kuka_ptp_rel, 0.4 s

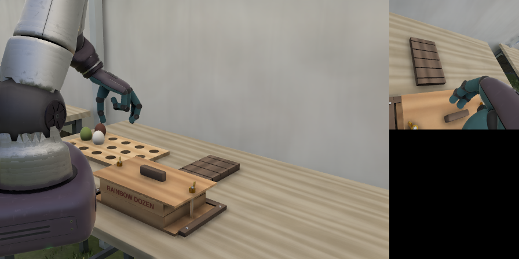R joints -49 29 33 108 119 -65 -54, 277 385 222, 0 0 -100, 98 -19 0, 60, tips 15 9 125, 23 84 126, 6 84 125, -10 40 66, -21 39 60. Torso joints 735. Base. Camera 69 -653 515, 37 88 -29, 93 -37 3

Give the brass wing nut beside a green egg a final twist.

PTP_REL {A1 0.18, A2 -0.06, A3 0.08, A4 0.03, A5 0.06, A6 0.29, A7 -0.13}
GRIP(60.0)
